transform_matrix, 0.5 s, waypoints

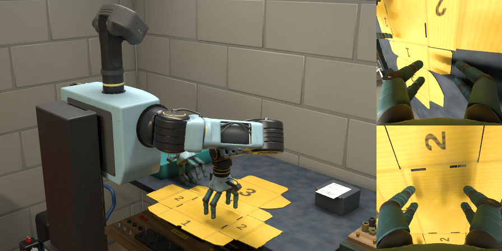R 417 -83 889, 3 3 -100, -100 4 -3, 89, tips 19 -53 132, 19 53 131, -19 53 131, -19 -53 131. L 526 161 888, 2 -62 -79, -3 79 -62, 59, tips 18 38 131, 19 -38 131, -19 -38 131, -19 38 131. Base. Camera -670 -1120 1669, 64 71 -30, 74 -67 -1
right matrix: -0.038 -0.999 0.029 0.417 -0.999 0.039 0.033 -0.083 -0.035 -0.027 -0.999 0.889; gripper: 0.089; thumb: 0.019 -0.053 0.132; index: 0.019 0.053 0.131; middle: -0.019 0.053 0.131; ring: -0.019 -0.053 0.131
left matrix: -0.999 -0.031 0.022 0.526 -0.038 0.786 -0.617 0.161 0.002 -0.617 -0.787 0.888; gripper: 0.059; thumb: 0.018 0.038 0.131; index: 0.019 -0.038 0.131; middle: -0.019 -0.038 0.131; ring: -0.019 0.038 0.131
base: 0.000 0.000 0.000

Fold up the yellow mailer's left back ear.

right matrix: 0.037 -0.986 0.162 0.411 -0.999 -0.039 -0.005 -0.077 0.011 -0.161 -0.987 0.866; gripper: 0.090
left matrix: -0.999 -0.032 0.022 0.526 -0.039 0.787 -0.616 0.161 0.002 -0.617 -0.787 0.888
